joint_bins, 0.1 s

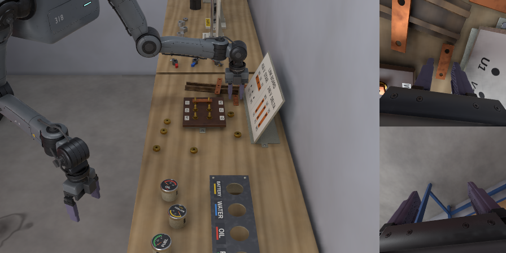R joints -30 -6 9 115 3 -85 -14, 250 -290 833, 0 0 -100, 0 100 0, 94. L joints 13 10 33 69 -14 -85 -87, 443 509 825, 0 0 -100, 91 40 0, 36. Torso joints 569. Base. Camera 927 -953 1775, -35 73 -59, 90 43 -1

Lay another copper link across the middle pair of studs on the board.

128 128 128 128 128 128 128 255 129 129 127 125 127 130 127 98 128 128 128 128
